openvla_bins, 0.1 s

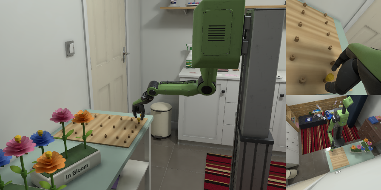R -24 132 1533, 1 95 30, -72 -20 67, 19, tips 15 23 125, 15 71 126, 6 44 75, -10 40 66. Base. Camera 643, -1 -95 -30

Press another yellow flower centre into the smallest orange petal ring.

128 128 128 128 127 127 49 128 128 128 128 128 128 128 128 128 128 128 128 128 128 128
